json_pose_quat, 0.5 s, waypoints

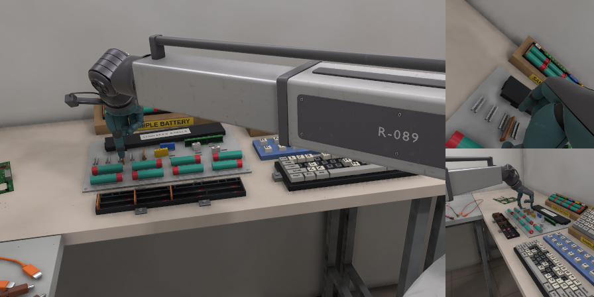R 845 273 33, -1 0 -100, 94 -34 -1, 30, tips 15 14 122, 15 81 122, 6 36 87, -9 31 79, -18 32 70. Base. Camera -117 513 494, 80 -41 -44, -47 -88 -4
{"arm": {"position": [0.845, 0.273, 0.033], "rotation": [0.002, -0.820, -0.573, 0.004], "gripper": 0.030, "thumb": [0.015, 0.014, 0.122], "index": [0.015, 0.081, 0.122], "middle": [0.006, 0.036, 0.087], "ring": [-0.009, 0.031, 0.079], "little": [-0.018, 0.032, 0.070]}, "base": [0.000, 0.000, 0.000]}

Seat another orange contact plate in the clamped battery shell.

{"arm": {"position": [0.845, 0.273, 0.015], "gripper": 0.029, "index": [0.015, 0.079, 0.122], "middle": [0.007, 0.036, 0.086], "ring": [-0.009, 0.031, 0.078], "little": [-0.017, 0.032, 0.070]}}
